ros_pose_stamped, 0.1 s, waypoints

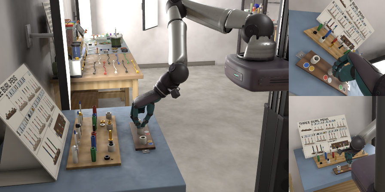R 493 49 49, 13 -9 -99, 99 8 12, 0, tips 14 39 124, 25 56 126, 6 52 125, -10 42 59, -22 41 53. Base. Camera 542 1093 514, -6 -95 -32, -100 7 -1
pose: {position: {x: 0.4930, y: 0.0490, z: 0.0495}, orientation: {x: 0.678, y: 0.730, z: 0.010, w: 0.080}}
gripper: {position: 0.0004}
thumb: {thumb_x: 0.0145, thumb_y: 0.0390, thumb_z: 0.1242}
index: {index_x: 0.0246, index_y: 0.0562, index_z: 0.1260}
middle: {middle_x: 0.0059, middle_y: 0.0525, middle_z: 0.1250}
ring: {ring_x: -0.0103, ring_y: 0.0415, ring_z: 0.0588}
little: {little_x: -0.0216, little_y: 0.0410, little_z: 0.0534}
base: {forward: 0.0000, left: 0.0000, turn_left: 0.000}

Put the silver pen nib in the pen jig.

pose: {position: {x: 0.4930, y: 0.0489, z: 0.0486}, orientation: {x: 0.678, y: 0.730, z: 0.009, w: 0.079}}
gripper: {position: 0.0058}
thumb: {thumb_x: 0.0145, thumb_y: 0.0357, thumb_z: 0.1242}
index: {index_x: 0.0245, index_y: 0.0605, index_z: 0.1259}
middle: {middle_x: 0.0060, middle_y: 0.0575, middle_z: 0.1250}
ring: {ring_x: -0.0105, ring_y: 0.0418, ring_z: 0.0585}
little: {little_x: -0.0208, little_y: 0.0402, little_z: 0.0540}
base: {forward: 0.0005, left: 0.0000, turn_left: 0.000}
